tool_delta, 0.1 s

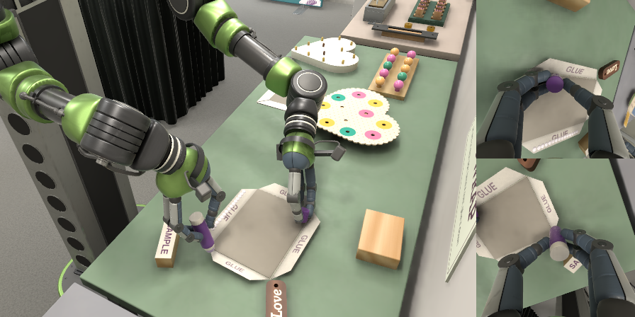R -80 531 448, 18 97 -14, -78 6 -62, 13, tips 0 -15 144, 12 16 146, -12 15 146. L 102 575 514, 3 84 -54, -38 -49 -78, 15, tips 0 17 145, 12 -16 146, -12 -15 146. Base. Camera 601, -2 65 76, 100 3 0

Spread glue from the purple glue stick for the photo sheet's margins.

R522495510495509500487t500520492i500478490m500484494 L500500501500500500486t500485494i500513495m500511496 B500500500
